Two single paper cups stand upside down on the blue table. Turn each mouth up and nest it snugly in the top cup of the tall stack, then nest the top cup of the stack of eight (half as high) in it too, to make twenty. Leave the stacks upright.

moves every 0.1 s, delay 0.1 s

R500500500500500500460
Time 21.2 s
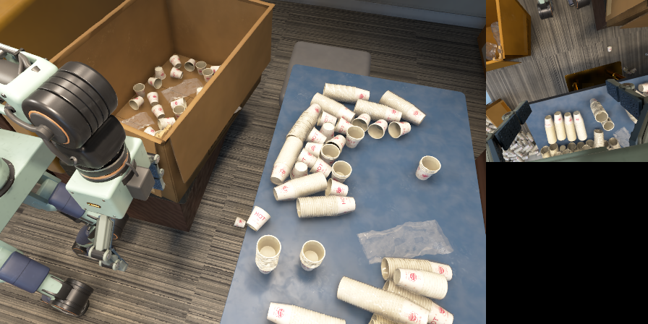C555 R456633312500600499527500596138e376572349

R503501502499497499460
R507503506499493498460
R512506511497488497460
R518509515495483496460
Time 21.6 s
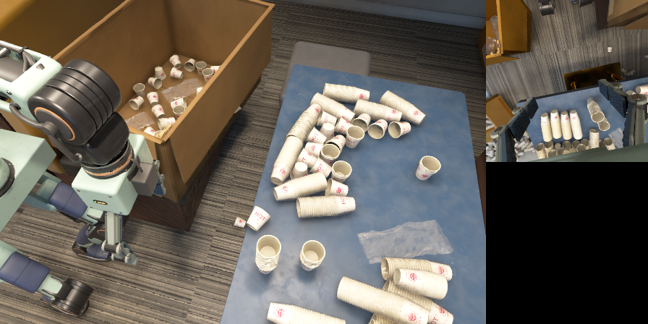C555 R459634313502600498519501598111e376572349

R524511520494477495460
R528513523492473494467
R530513525491471494500
R531512527490470494500
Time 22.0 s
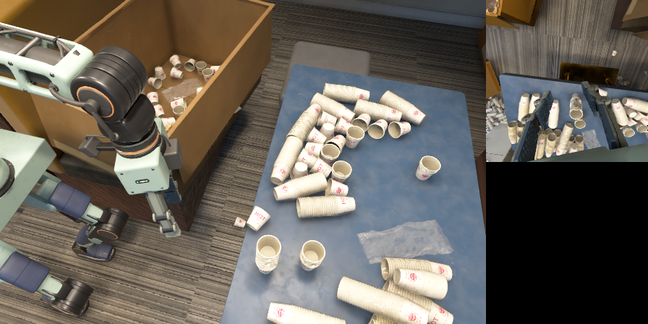C555 R470639322512599490484512598056e376571353

R530513525489471495500
R530514526488471495500
R530514526487471496500
R530514526486472497500
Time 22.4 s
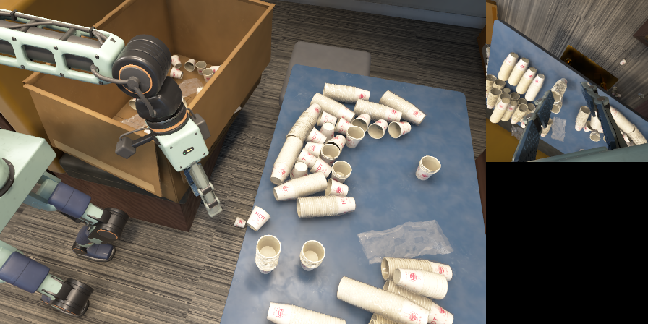C555 R483645333524595481445530578056e378572357

R529514527485472498500
R529516527484472498500
R529517527483473499500
R528518527482474499500
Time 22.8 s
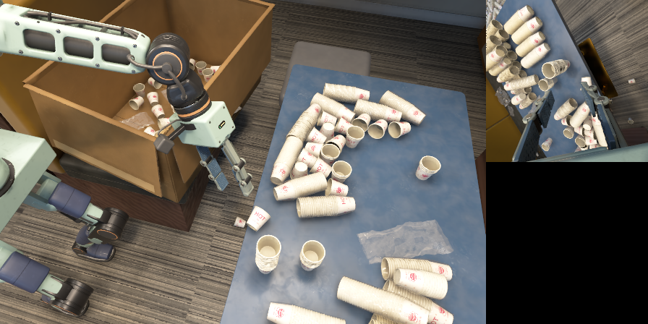C555 R496652345536589472420545540056e383574361

R528518528481474500500
R527518528481475501500
R528520528480476501500
R527521528479476502500
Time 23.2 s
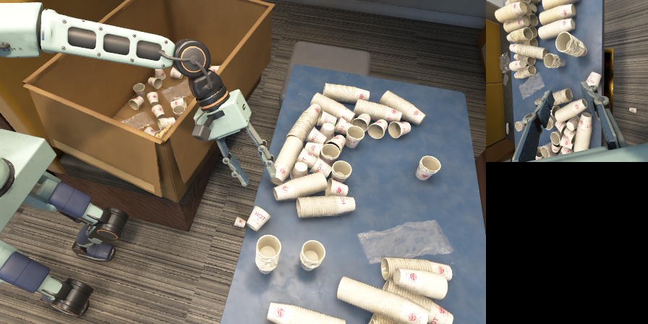C555 R509660357546581464412548494056e391579368

R526522529478477503500
R526522529478478503500
R525522530478478503500
R524523530477479503500
